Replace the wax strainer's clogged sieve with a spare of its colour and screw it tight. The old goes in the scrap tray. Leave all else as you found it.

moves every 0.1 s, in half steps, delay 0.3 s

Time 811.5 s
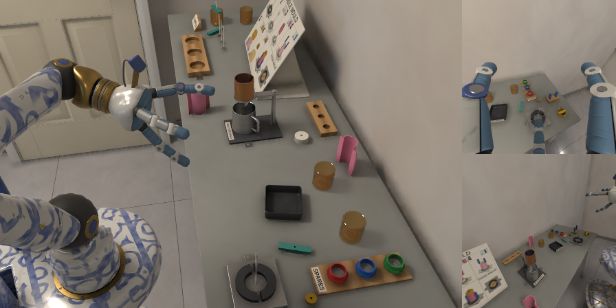C543 R480624400593526473464539415142t500418647i571541647m429541647e400602339

hold
B503504498
B511513494
B522524489
B531534485
B537540482
B538542481
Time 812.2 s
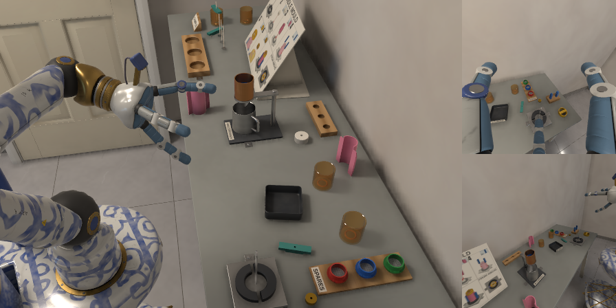C543 R481624403592526472463539416142t500418647i571541647m429541647e400602342

B535539482
B529532485
B519521490
B508509496
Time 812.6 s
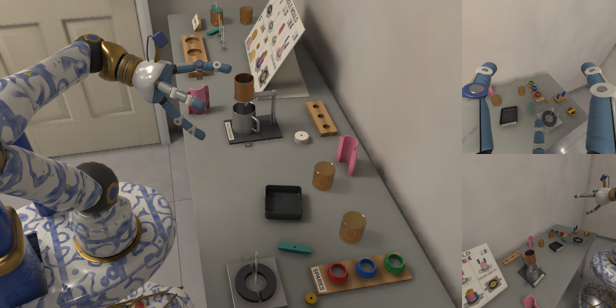C543 R487624422591526467459539418142t500418647i571541647m429541647e403602362

hold
hold
hold
hold
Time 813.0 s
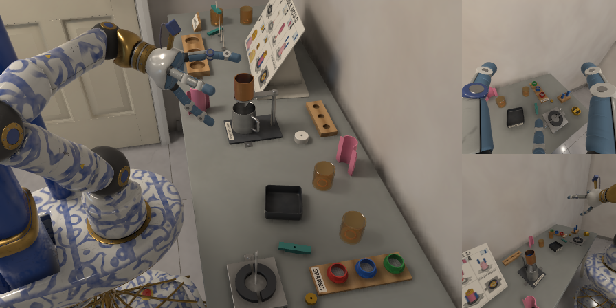C543 R491624429590526465457539419142t500418647i571541647m429541647e406602375

hold
R501502507515502500500t500503500i498499500m502499500
R503506517537504501500t500508500i493496500m507496500
R507508525565510502500t500512500i490494500m510494500
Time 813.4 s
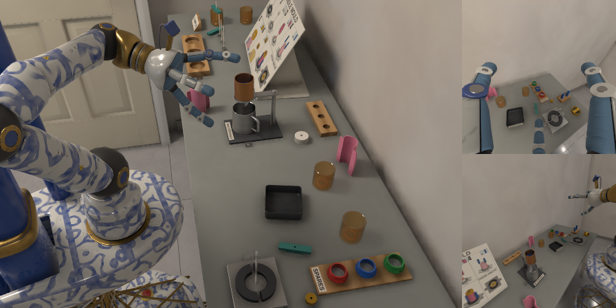C543 R491624429590526465457539419142t500418647i571541647m429541647e406602375

R507510529585516505500t500511500i490495500m509495500
R506512536600524507500t500508500i491495500m509495500
R506514540606530512500t500506500i491495500m509495500
R509516548607534515500t500505500i491494500m509495500e505496504
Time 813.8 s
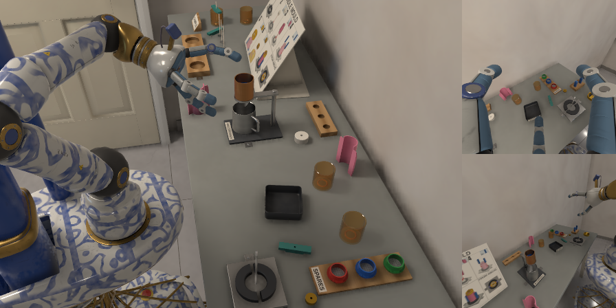C543 R491626433588538471452563439128t500428647i563536647m437536647e406601376

R510518551606538517500t500505500i491494500m509495500
R511520553604542522500t500506500i491494500m509495500
R511522555602544527500t500507500i491495500m509494500
R511522555597548534500t500508500i496498500m503498500
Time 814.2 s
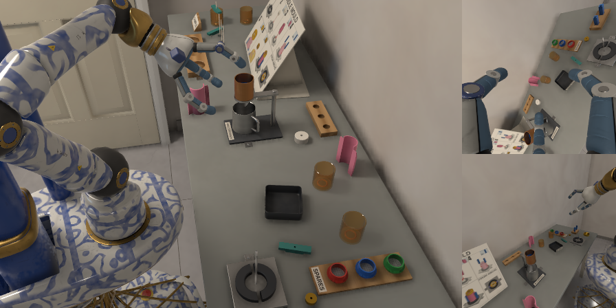C543 R493630443578561490440579510107t500436647i552530647m448530647e406601377

R511522555593552537500t500508500i496498500m504498500
R510524557588554539500t500508500m503499500
R510524557581556540500t500499499i495497499m505497499
R510524557572560541500t500507499i485491497m515491497
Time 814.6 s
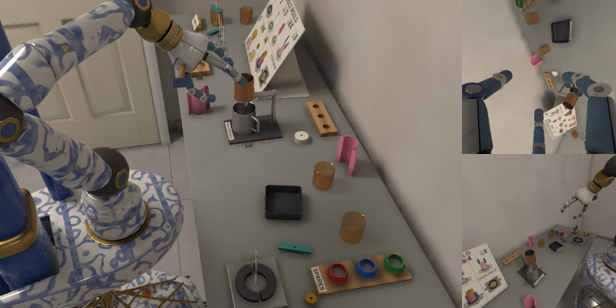C543 R495635455564575515444533576089t500444647i544525647m456525647e406599380

R510526557564564539500t500503500i500500499m500499500
R509526559558564537500t500509500i495497500m506497500
R509526559558566537500t500501500i507504501m493504501
R507526558555566538500t500499500i505503501
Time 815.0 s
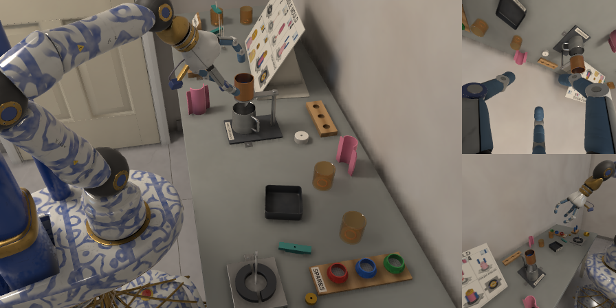C543 R497639467554578533483472594072t500450646i535520646m464521646e406595387

R507528558555564540500
R507528558553564539500
R507528558552566541500
R507526558551564542500
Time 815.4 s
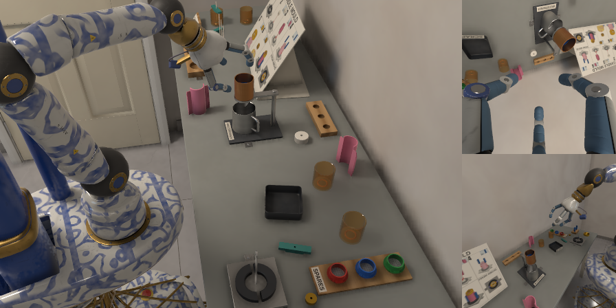C543 R498644480551577540538439569076t500453646i540523647m460523647e407591398

R509526559553564543500
R507526558552564545500
R506526560550564546500
R507526558544566548500
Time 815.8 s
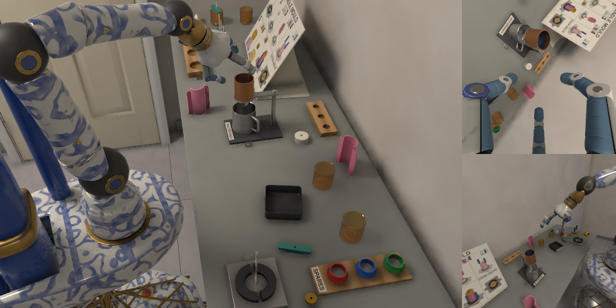C543 R501650494548575546581442508079t500452647i542524647m459524646e411587411

R508526556538566552500
R507526553526568560500
R508524547515570566500
R509522543504576565500
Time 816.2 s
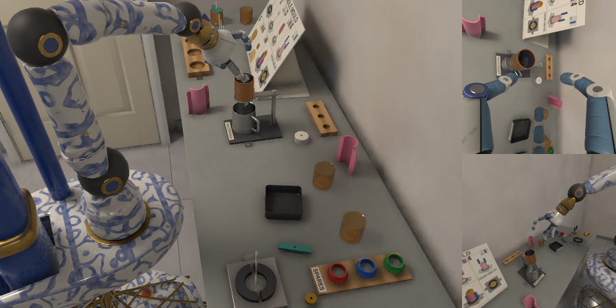C543 R502655505546575548587474458079t500452647i542524647m459524646e416586418

R508520541496580564500
R508520536489584559500e595526573
R508520532485586553500
R506520527481584544500
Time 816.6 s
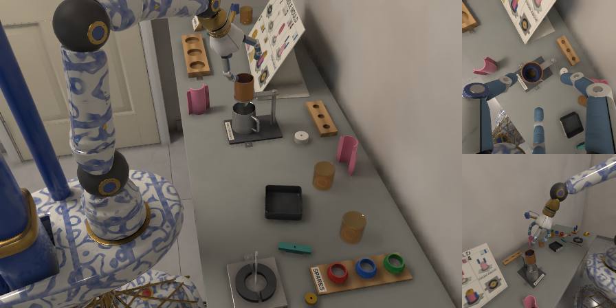C543 R504661515527591531548515414079t500452647i542524647m459524646e438588432

R506518520478580536500
R505516518480560526500
R503512512485540515500
R502508505492520508500
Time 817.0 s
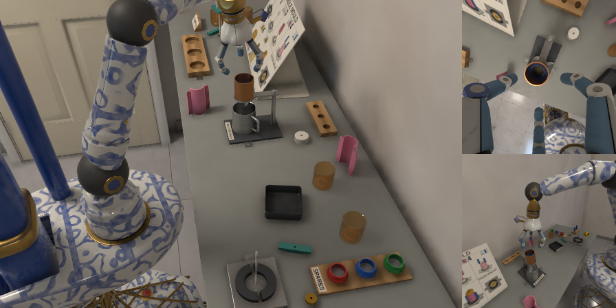C543 R505665520509599511492511401079t500452647i542524647m459524646e451594445

R499504502497508503500
R500500500500502500500
hold
hold
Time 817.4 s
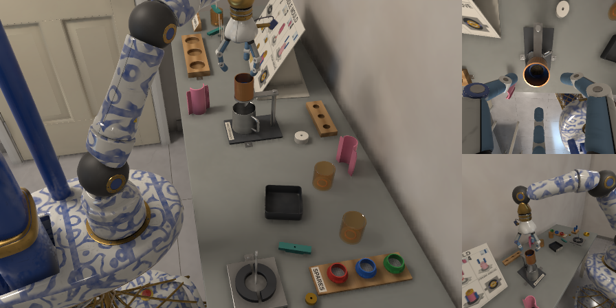C543 R505667522500600500466500406079t500452647i542524647m459524646e458601455

R500500500
R502504501
R508522506500504500500
R513544510500508500500t500503500i497499500m502499500
R509560509500510500500t500505500i496498500m504498500
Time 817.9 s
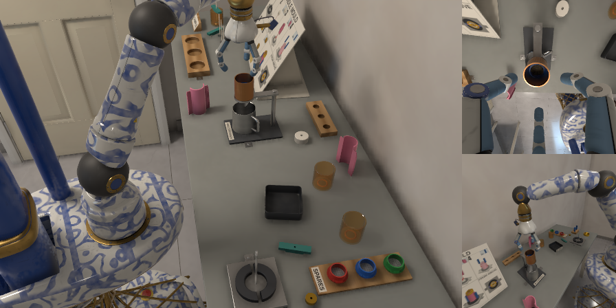C543 R505667522500600500466500406079t500452647i542524647m459524646e458601456

R502564505500510500500t500505500
R499556502t500505500i496497500m504498500
R502544501t500505500i496497500m504498500
R500522500t500505500i496497500m504498500
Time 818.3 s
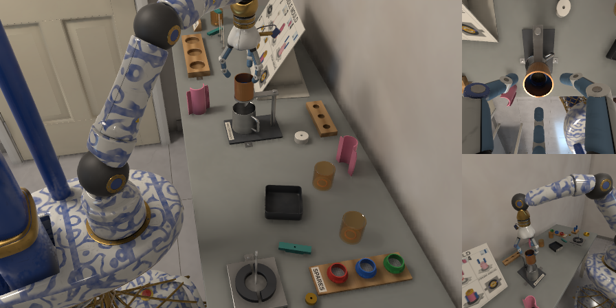C543 R507676524500600500461500408076t500454647i540523647m460523646e460603458

Rt500505500i495498500m504498500
Rt500505500i495498500m504497500
Rt500505500i495497500m504497500
Rt500505500i495497500m504497500
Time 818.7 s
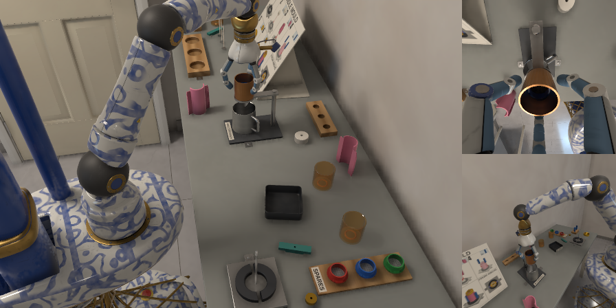C543 R507685524500600500459500409065t500460647i536520647m464521647e461604459

R501500498t500500499i500499500m504498500
Rt500501500i498499500m501500500
R500500500500492500500t500510497i488493496m511494497
R500500500500478500500t500520494i477486490m522488491
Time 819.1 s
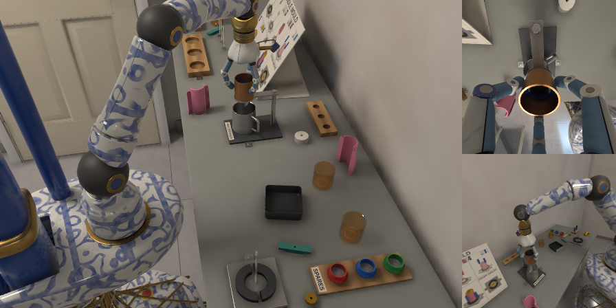C543 R507685524500600500459500409056t500465647i531518647m468518647e461604459

R500500500500458500500t500525490i470482485m529484486
R500498500500440500500
R501498498500420500500
R501496498501404498500t500523491e518502484
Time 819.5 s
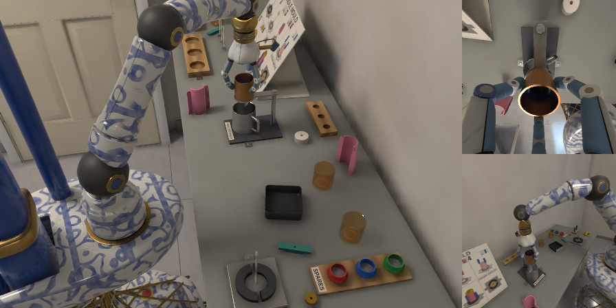C543 R507685524500600500470500405052t500466646i530518646m470517646e461604459

R501496498503396499500
R501496498502394501500
R501496498500394500500
R503496499501392498500
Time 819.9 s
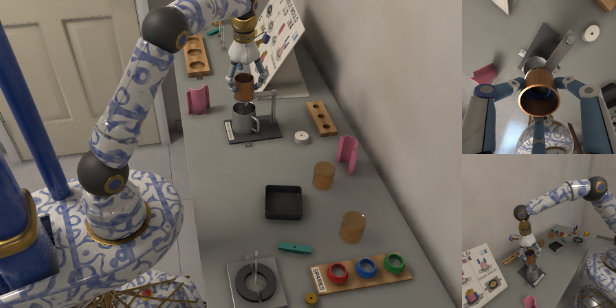C543 R507685524500600500530500405052t500467646i529518646m470517646e464605457

R503496499501394498500
R503496497500392500500
R503496497500394500500e524510485
R503496497502394501500
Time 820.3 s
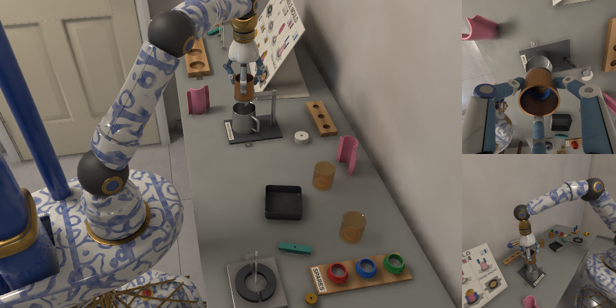C543 R506685524500600500588500453052t500467646i529517646m470517646e467606455

R503496499502394501500
R503496499501394498500
R503496499501392498500
R503496499500392500500
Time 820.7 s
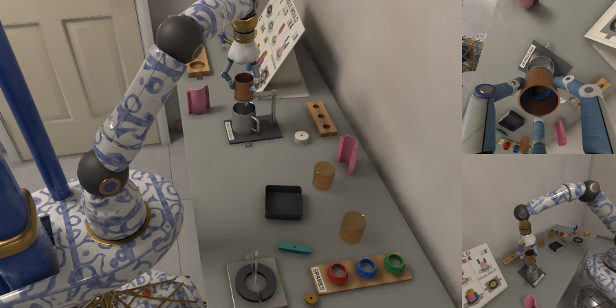C543 R506685524500600500596500529051t500466646i530517646m471517646e471607452

R505496498500394500500e525514487
R505496498500394500500
R503496497500394500500
R503496499500394500500m525483488
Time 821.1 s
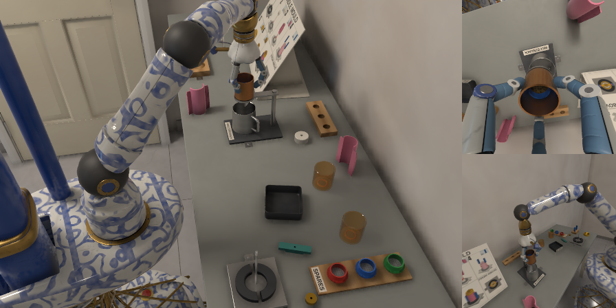C543 R506685524500600500539500592051t500467646i530517646m471517646e476610449

R503496499503394499500e523518488
R503496497503392499500
R503496497500394500500
R503496497498394499500t500522492m526482487
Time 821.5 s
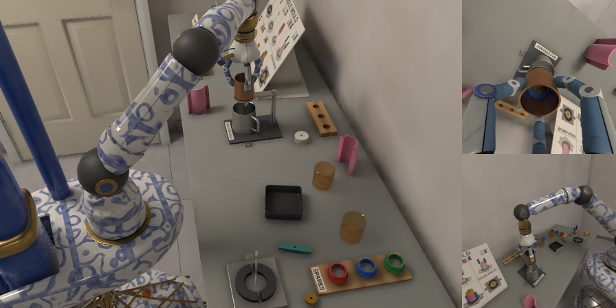C543 R506685524500600500472500596051t500467646i530517647m471517646e480612448

R503496497500394500500e523520493
R503494497501394498500
R503496497501396498500
R503496497500394500500i472480485m528482486e520524494
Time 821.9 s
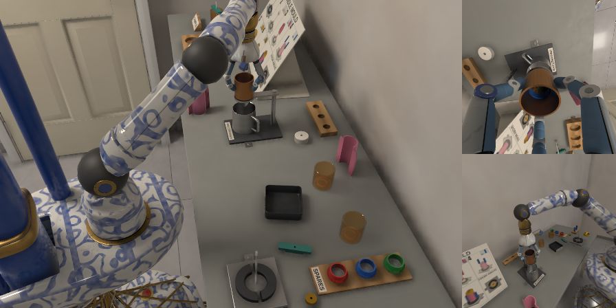C543 R506685524500600500412500548051t500468646i529518647m470518646e484616446

R503494497500394500500
R503496497501394498500
R504496495501394498500e519524497
R504496495500396500500t500517495i479485491m523487491
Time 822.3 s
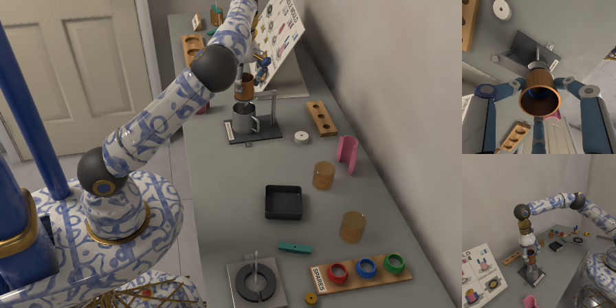C543 R506685524499600500404500473052t500468646i529519646m469517646e488620444

R504496495498410499500t500506498i493495498m509496498
R504496495499428497500t500500499i501501500m501501500
R504496495501452498500t500500499i502501500m500502500
R503498497500474500500t500500499i503501500m500502500
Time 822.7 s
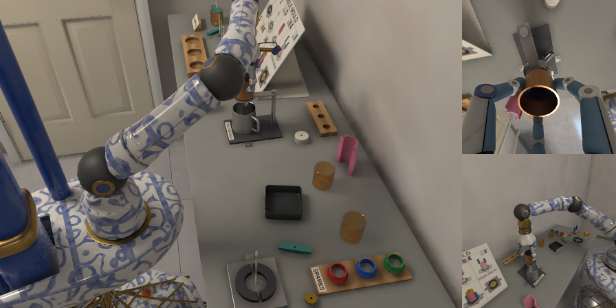C543 R506685525499600500449500414052t500466647i528518646m468516647e492626444

R501500498500496500500t500499500i504502500m501502499
R498500499500514500500t500496500i506503500m499503499
R499500497500538500500t500495500i505502500m500504499e498496499
R500500500499562502500t500495500
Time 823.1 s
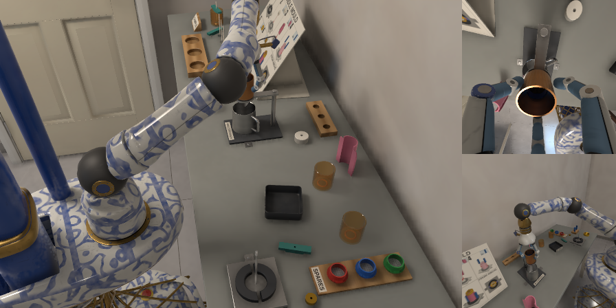C543 R507684524500600500477500403058t500464646i529519646m464518647e493627443

R499500502499584502500t500498500i502499500m500501500
R499498502500600500500
R498498499500606500500e486480502
R498500499500606500500
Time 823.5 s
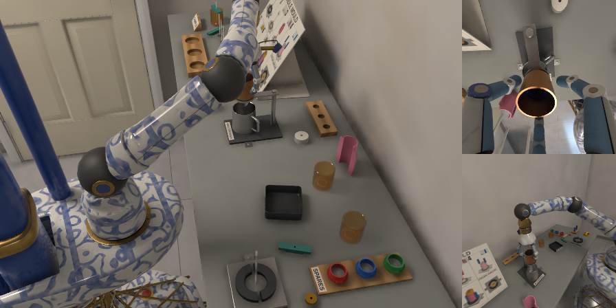C543 R507684524500600500446500416066t500459646i534521646m464521646e493626443

R500500500499606502500
R499498502499606502500
R500498500500606500500e482480505
R500500500500608500500
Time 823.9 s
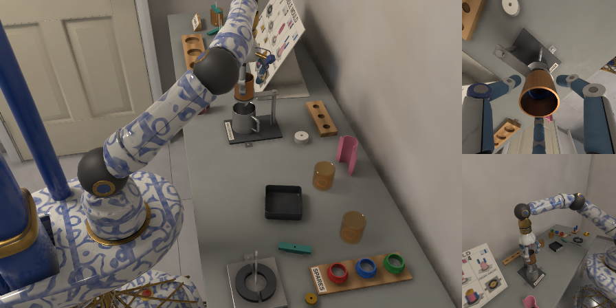C543 R507684524500600500403500477066t500459646i535520646m464521646e489621444

R500500500500606500500
R499498502500606500500
R498500499499606502500
R500500500499606502500e483486508
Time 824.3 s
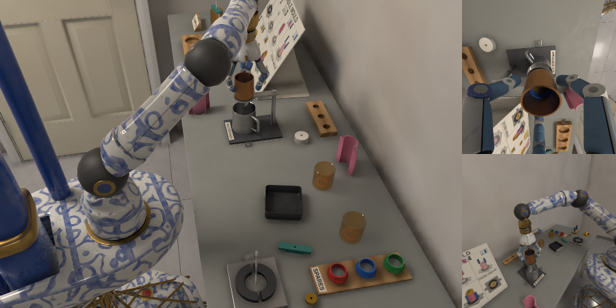C543 R507684524500600500420500560066t500459646i535520646m464521646e484616446

R500498500500606500500
R500500500500606500500
R498500499500606500500
R500500500500606500500e483490508
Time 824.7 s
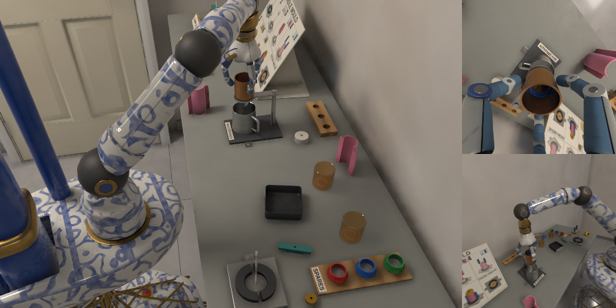C543 R507684524500600500476500597066t500459646i535520646m464521646e481613447

R500498500499606502500
R500498500499606502500
R497500501500606500500
R497500501500606500500
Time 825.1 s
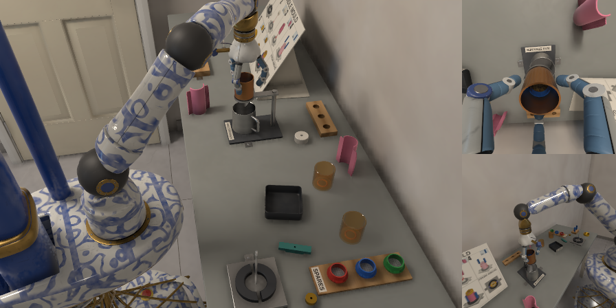C543 R507684524500600500551500586066t500459646i535520646m464521646e476610449

R500500500500606500500
R500500500500606500500
R500500500500606500500e486494507
R500498500500606500500
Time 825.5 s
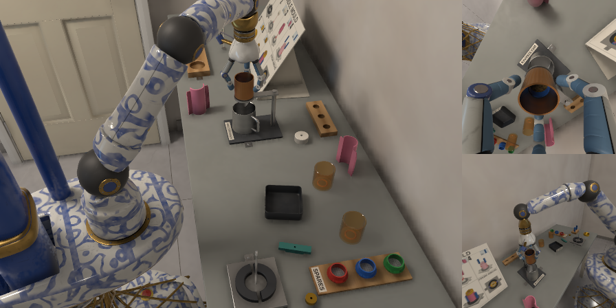C543 R507684524500600500597500526066t500459646i535520646m464521646e472607452

R500500500500606500500
R497500501500606500500
R498500499500606500500
R500498500500606500500
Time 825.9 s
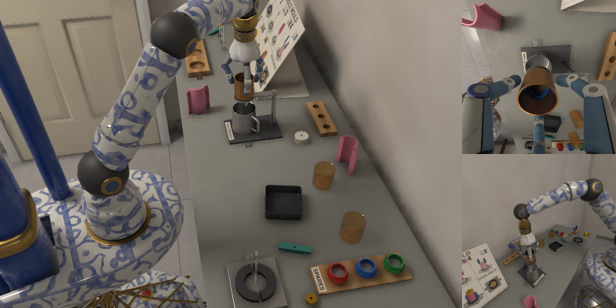C543 R507684524500600500587500450066t500459646i535520646m464521646e468606454

R500500500499608502500
R500500500499604502500t500502500i498499500m502499500
R500500500500588500500t500504500i496498500m504498500e491498505
R500498500500572500500t500504500
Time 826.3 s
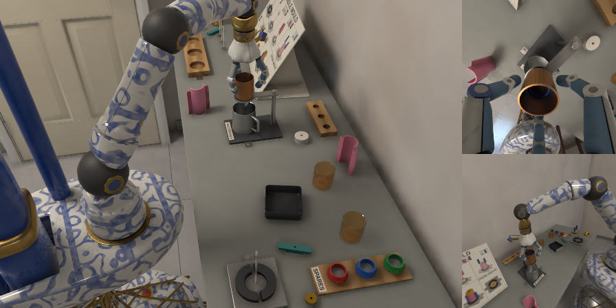C543 R507684524500600500526500403066t500459646i535520646m464521646e464605456

R500500500500548500500t500504500i496498500m504498500
R500500500500528500500t500504500i496497500m504498500
Rt500504500i496497500m504498500
R500498500500504500500t500504500i501500500m500499500
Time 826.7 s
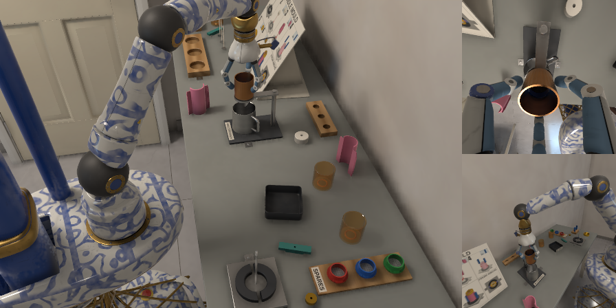C543 R507684524500600501466500406059t500462646i532519647m467519646e462604458

Rt500500501i499500500m501499500
Rt500508498i488494496m511493497
R498500499500496500500t500517494i476487490m522487491
R500500500500476500500t500523491i469483485m529483486
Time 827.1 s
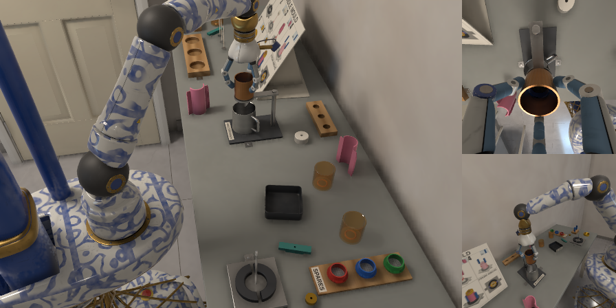C543 R507684524500600501458501409055t500465647i531517647m469519647e461604458

R500498500500452500500
R500498500500424500500i471484486m528485487
R500498500501404498500i472483486
R501498498501394498500
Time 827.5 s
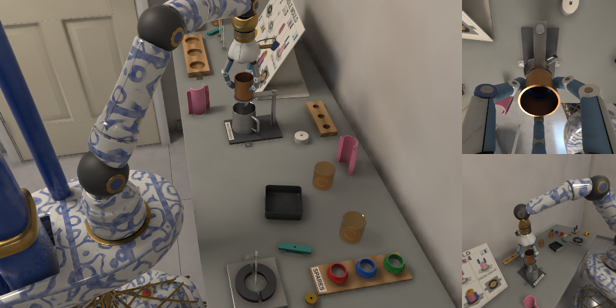C543 R507684524500600500469500405051t500467646i529517646m470517646e461604458

R501498498501392498500e520504485
R501496498500392500500
R501496498500392500500
R501496498500390500500
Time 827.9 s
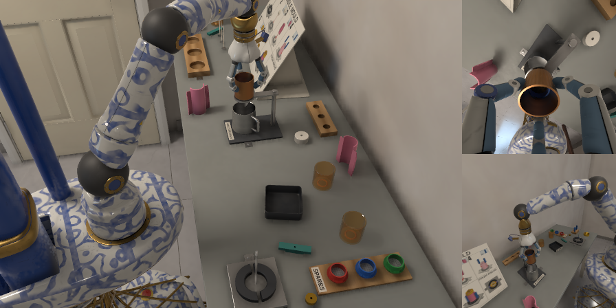C543 R507684524500600500538500407050t500467646i529516646m470517646e464605457

R502496496501392498500
R503496497501394498500
R503496497500392500500e524508486
R503496497500392500500
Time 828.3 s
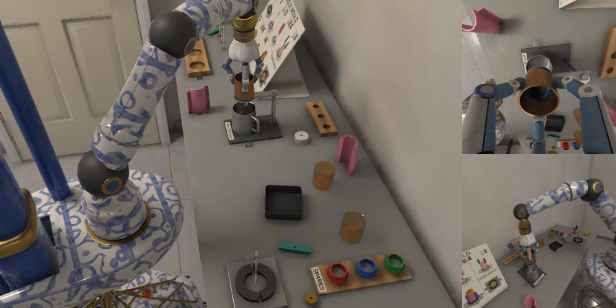C543 R506684524500600500593500462050t500467646i529516646m470517646e468606454

R503496497502392501500
R503496499502392501500
R503496499501390498500
R503496497501390498500e524514486
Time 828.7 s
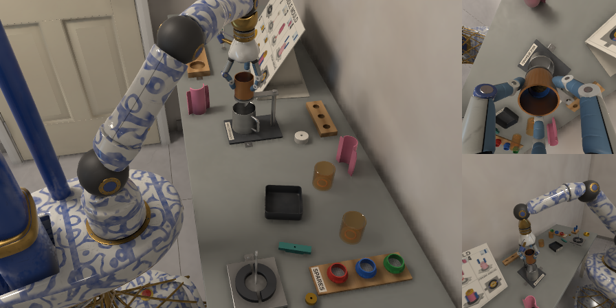C543 R506684524500600500592500539050t500467646i530515646m471517646e472607452

R503496497500392500500
R503496497500394500500
R503496497501392498500i470486486m526485488
R503496497500392500500
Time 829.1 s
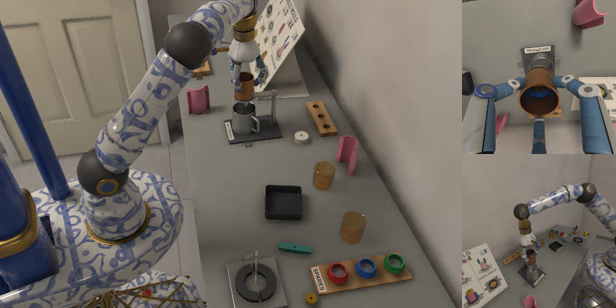C543 R506684524500600500527500596050t500467646i530515646m472517646e477610449

R503496497500392500500e526520490
R505496498500392500500
R503496497500392500500
R503496499500392500500t500520492m527484487
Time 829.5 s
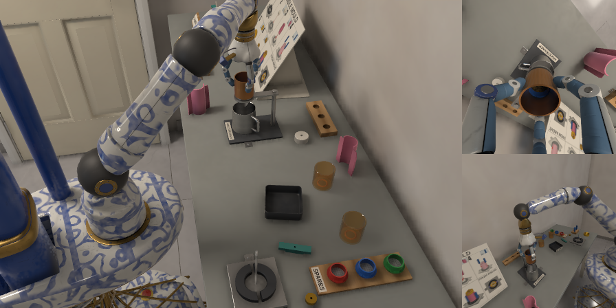C543 R506684524500600500460500592050t500468646i530516647m471518646e480612447

R503496497500392500500e521522492
R503496497501392498500i470483485m528484486
R503496497501394498500
R503496497500390500500e519524496
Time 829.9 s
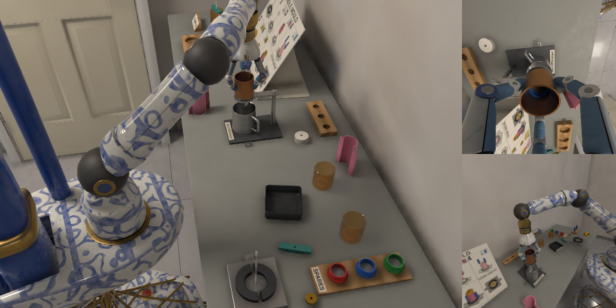C543 R506684524500600500406500535050t500468646i529517647m471518646e485617446

R503496497500390500500
R503494497501390498500
R502494495501394498500i473482485m530486486e517522497
R502492495499408497500
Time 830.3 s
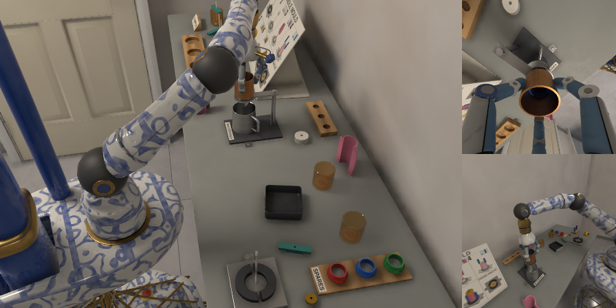C543 R506684524499600500409500458050t500468646i528518646m469518646e489621444

R502492495499428497500
R502494496500450500500
R503496497500468500500
R503498497498484499500
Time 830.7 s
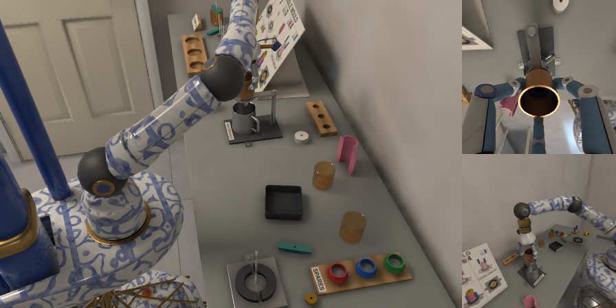C543 R506683524500600501459501409050t500468646i528517646m469517646e492626444

hold
R501500498i474484487
hold
Ri474486488m527481487
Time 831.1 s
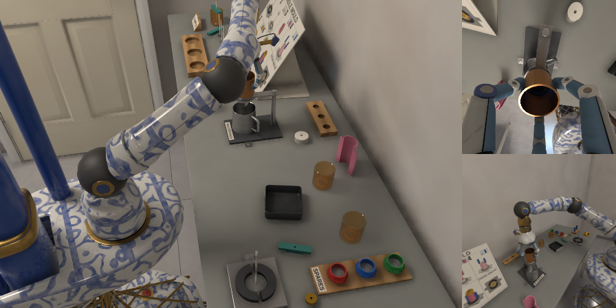C543 R507682524500600501479501402050t500467646i528516646m471519646e493627444

R501496498
R499476497i473487487m526480486
R495452496e493490501
R479436478500506500500m526479486e489476484
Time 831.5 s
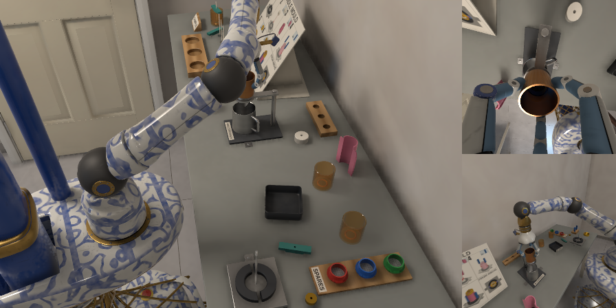C543 R507682524500600500479500402050t500467646i528514646m472521646e493627444

R460434456500516500500e486460459
R437456430500530500500
R421484412500544500500i473488488m526479487
R419514407497554501500
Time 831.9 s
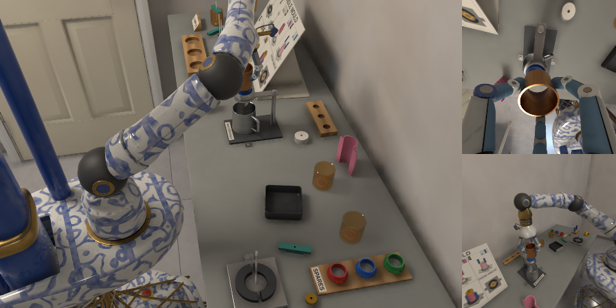C543 R504672521500600500476500403050t500467646i528515646m471520646e492624443

R422536413497558501500
R445576441499560502500t500522491i474488488m526478486e477478439
R469608467499560502500e493496475
R488628488500560504500
